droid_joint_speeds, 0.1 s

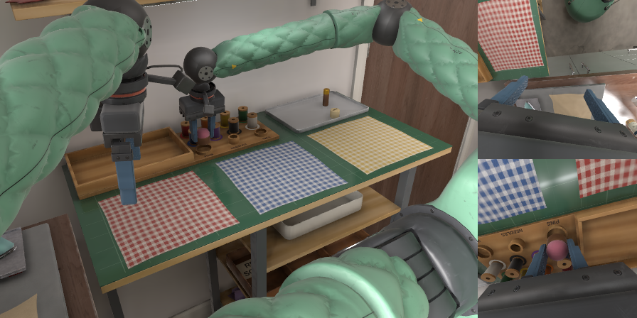R joints 109 9 -101 90 -82 80 -99, 765 189 64, 18 0 -98, 2 100 0, 38. L joints 36 121 -6 135 126 -95 105, 378 470 253, 3 7 -100, -94 34 0, 110. Torso joints 514. Base. Camera -142 564 574, 75 -40 -52, -49 -87 -4

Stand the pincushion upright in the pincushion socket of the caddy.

[-0.02, 0.00, -0.01, 0.02, -0.02, -0.02, 0.02, 0.69, 0.00, 0.00, 0.00, 0.00, 0.00, 0.00, 0.00, 0.00, 0.000, 0.000, 0.000, 0.00]
